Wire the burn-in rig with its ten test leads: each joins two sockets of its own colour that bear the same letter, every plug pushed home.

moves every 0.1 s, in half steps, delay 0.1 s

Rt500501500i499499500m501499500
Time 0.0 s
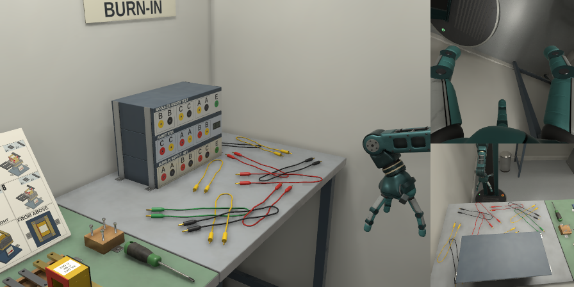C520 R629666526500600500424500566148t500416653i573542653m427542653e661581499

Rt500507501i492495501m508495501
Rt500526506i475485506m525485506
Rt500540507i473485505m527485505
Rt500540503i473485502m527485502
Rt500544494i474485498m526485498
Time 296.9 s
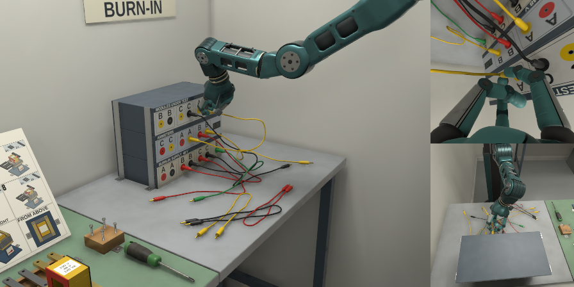C520 R497600594476576560418451530019t500530606i511506650m490506650e553548533

R496500502
R496500502
R496500502
R497500504
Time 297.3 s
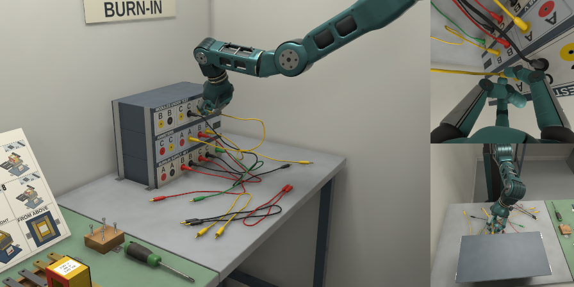C520 R496600595476576560418451530019t500530606i511506650m490506650e553547534

R500498504
hold
R500496500
R497496499
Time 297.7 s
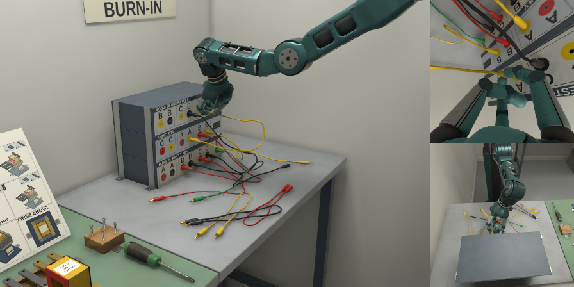C520 R496600596476576560418451530019t500530606i510506650m490506650e553546534

R496498497
R498504496
R501506497
hold
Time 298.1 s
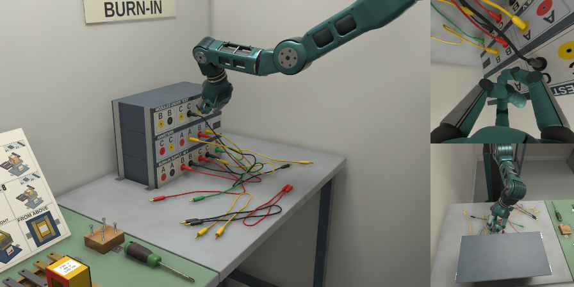C520 R495600595476576560418451530012t500529606i506503647m495503647e552546534

hold
R501500502
hold
R500500500
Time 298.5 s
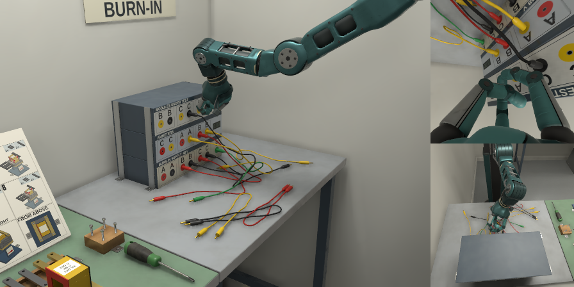C520 R495600595476576560418451530012t500530606i506503647m495503647e552546534

hold
R513500496501498506500
R534500487504494512500
R547500483505492515500
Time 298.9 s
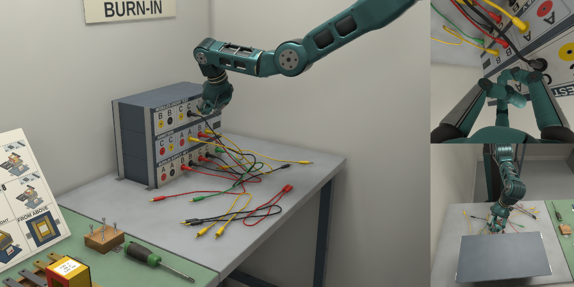C520 R496600595475576560419449529012t500530606i506503647m495503647e554549533

R550498484504492518500
R562502480501488524500
R577508475498484532500
R587514472491480536500
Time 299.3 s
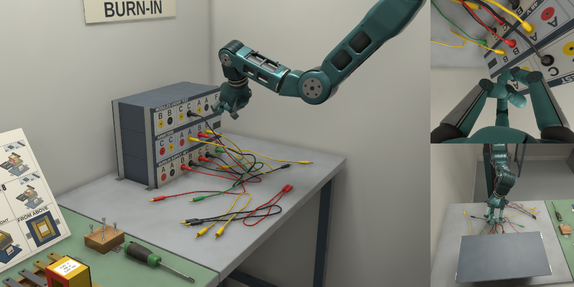C520 R507600591460570559425438523012t500530606i506503647m495503647e571567527

R589518473486476534500
R589522476482474527500
R587526477481474516500
R581534479481472507500
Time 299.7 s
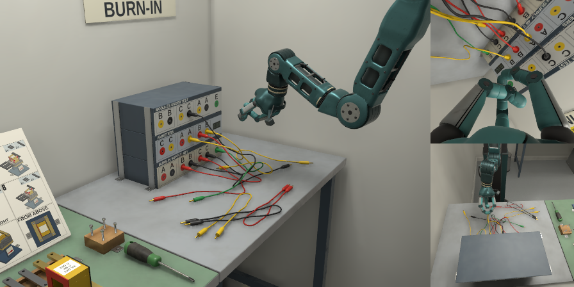C520 R526604584435562543439423518012t500530606i506503647m495503647e595579519

R578544481482470500500
R563556484485474492500
R546572486488484486500
R527584487491494478500
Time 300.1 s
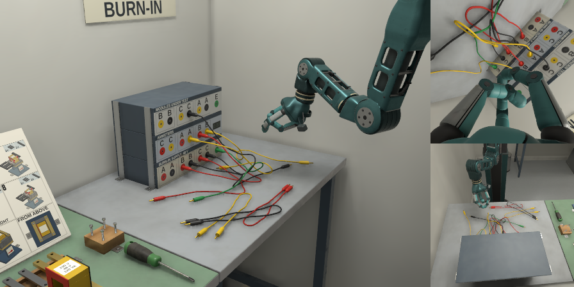C520 R542614579427566520436425515011t500529606i506503647m495503647e605582516

R511590490492498470500
R502566495495500476500
R499528498
hold
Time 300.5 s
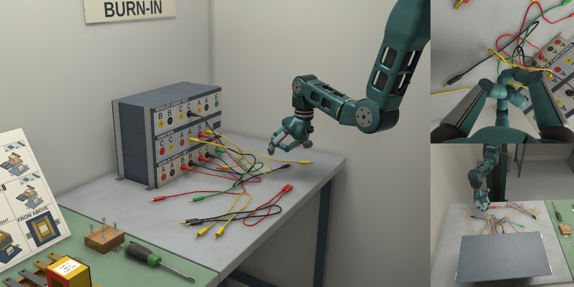C520 R547631577439578514424438517012t500530606i506503647m495503647e603581516

hold
hold
R500500500
Ri507504505m493504505
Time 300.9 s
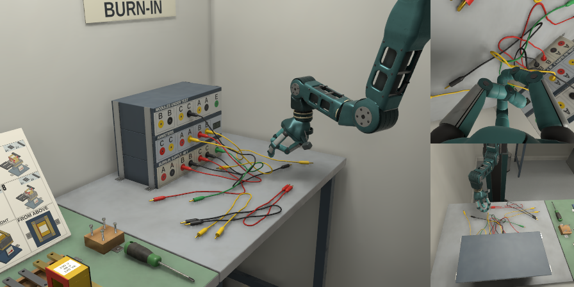C520 R547632577440579514423438518012t500530606i506503647m495503647e603581516

Ri512507506m488507506
Ri511506505
hold
hold
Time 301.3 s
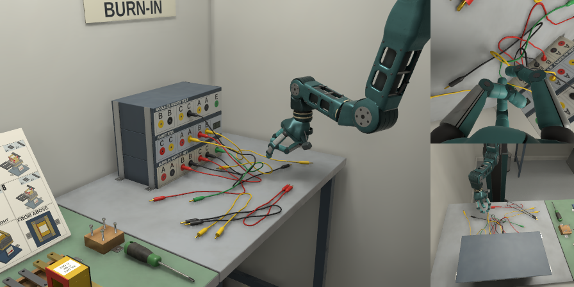C520 R547632577440579514423438518026t500530606i515508652m486508652e603581516

hold
hold
hold
hold
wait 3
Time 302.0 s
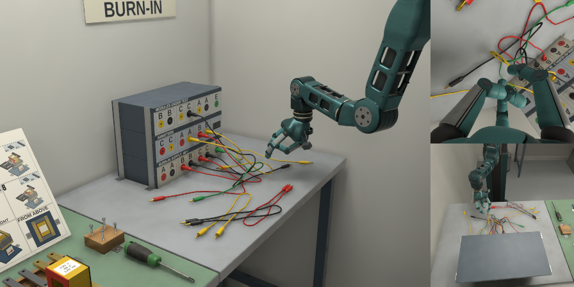C520 R547632577440579514423438518029t500530606i517510652m483510652e603581517

hold
R499502494500512500500
R497506486500524500500
R496508482500528500500
R496506484500530500500
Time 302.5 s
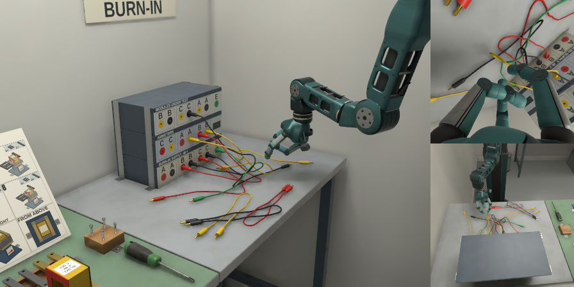C520 R546633576441579519425438524029t500529606i517510652m483510652e604582514

R497506486500530500500
R497506486500526500500
R498504492500516500500
hold
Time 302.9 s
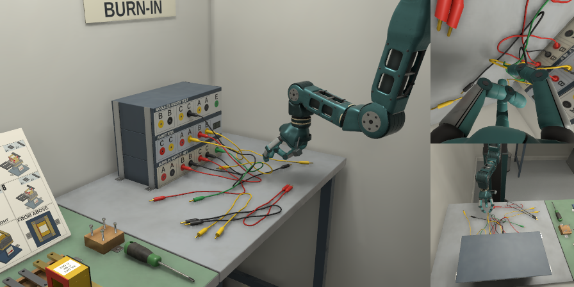C520 R546634573447579532432438540029t500530606i517510652m483510652e605582510

hold
hold
hold
hold
R500498500
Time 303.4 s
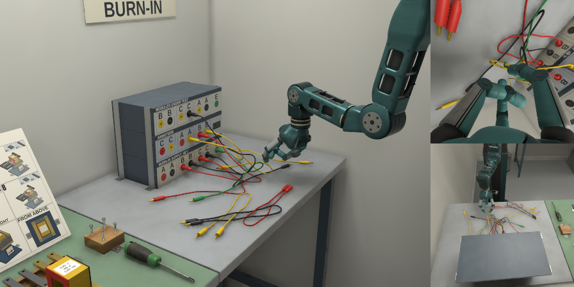C520 R546634572448579533433438542029t500530606i517510652m483510652e606583510

hold
hold
hold
R497512504500496500500
R495526507497494499500
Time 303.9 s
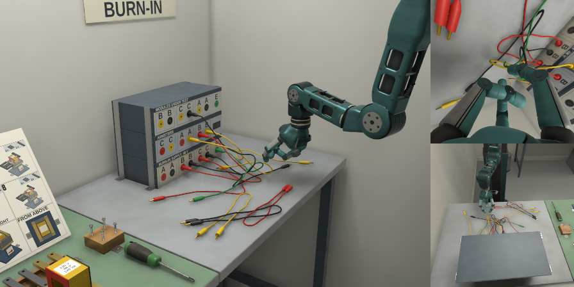C520 R546634572448579533433438541029t500529606i517510652m483510652e606583510

R495532507
R496530504498498496500
R496530502
R498528501498498496500
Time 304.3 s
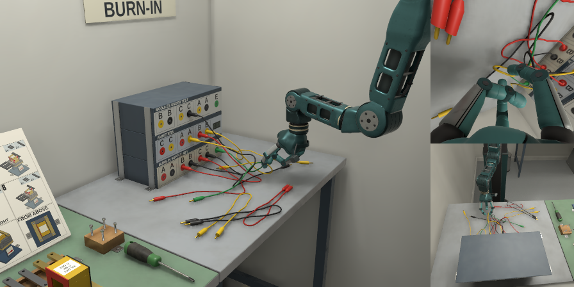C520 R545640574448580530431440540029t500530606i517510652m483510652e604582512

R500518500
R500504500
hold
hold
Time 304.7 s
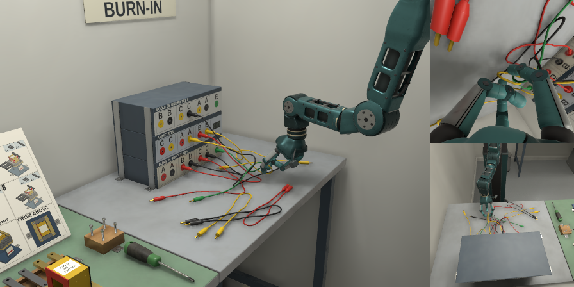C520 R545644574449581529430441540029t500529606i517510652m483510652e603582513

Ri491495500m509495500
Ri486492496m515492496
hold
hold
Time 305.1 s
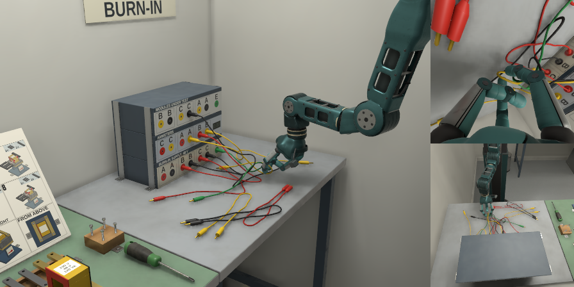C520 R545644574449581529430441540019t500530606i510506652m490506652e603582513

hold
hold
hold
hold
hold
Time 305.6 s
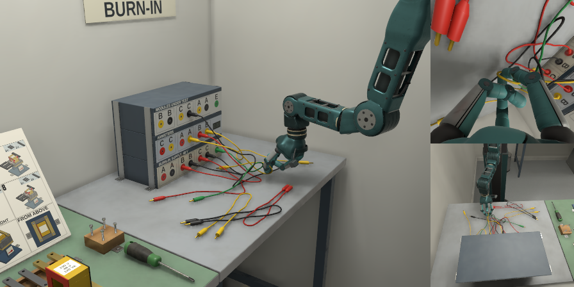C520 R545644574449581529430441540013t500529606i507504651m494504651e603582513

R504478498502504504500
R509454496506510508500
R511446495508516512500
R511446495509520513500
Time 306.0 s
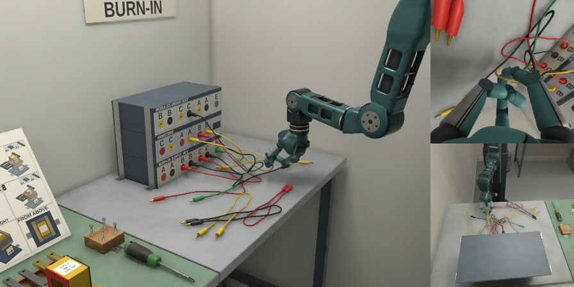C520 R546638573448578534434438542013t500530606i507504651m494504651e605582511

R510446497512528514500
R510446497513534516500
R511448499515538517500
R511450499516540514500
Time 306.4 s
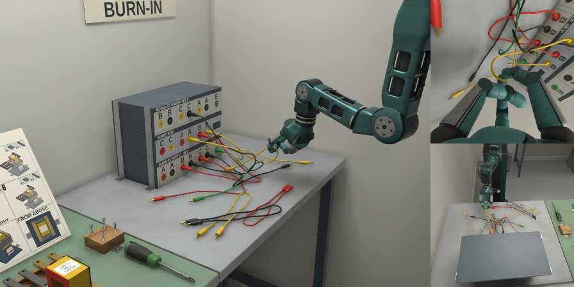C520 R548625573449568552452427549013t500530606i507504651m494504651e611583503

R511450499517542512500
R511452499516544510500
R512456501516546510500
R511456504518546509500
